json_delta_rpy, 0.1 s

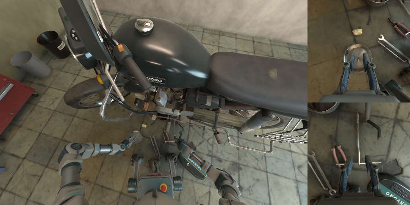R 418 -241 133, 36 -4 -93, -10 -99 0, 36. L 440 192 177, 43 -33 -84, -59 -81 1, 24. Base. Camera 390 -2 1230, 36 -1 -93, -4 -100 0

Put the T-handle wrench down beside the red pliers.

{"right": {"position": {"x": -3.6, "y": 0.5, "z": 19.3}}}
